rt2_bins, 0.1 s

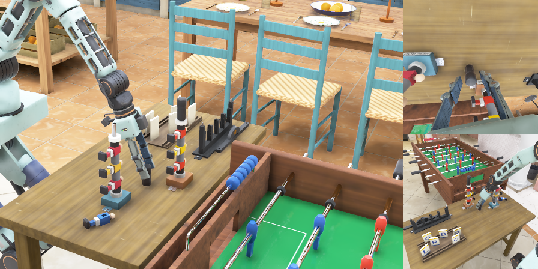R 575 -22 60, 33 6 -94, -18 98 0, 52. Base. Camera 1251 -1414 931, -30 85 -44, 93 36 4

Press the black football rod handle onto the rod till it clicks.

0 128 128 128 128 128 128 232 128 128 128
